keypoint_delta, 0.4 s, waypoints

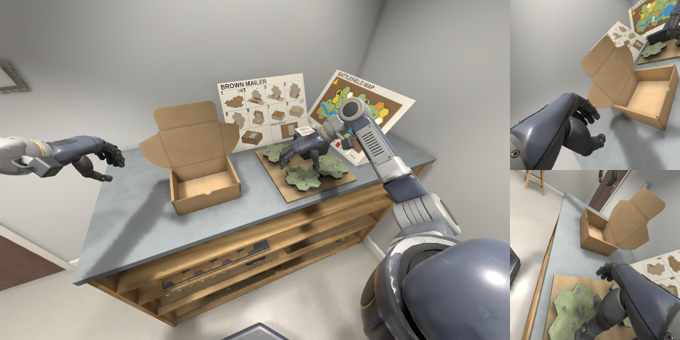R 156 434 479, -2 100 0, -99 -2 12, 96, tips 16 -14 122, 21 108 122, 4 107 122, -12 109 118, -28 109 99. L -366 324 348, 6 97 26, -23 26 -94, 28, tips 15 -25 124, 21 -69 125, 4 -68 125, -12 -69 121, -27 -71 109. Base. Head -19 43. Camera 1378, 0 68 73, 100 0 0

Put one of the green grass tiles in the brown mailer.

R523527501504499494505503505t499487491i500513493m500515493r500512494l499509492 L500501500501499501501499501t500500500i500501500m500500500r500500500l500500500 B501500500 E501500
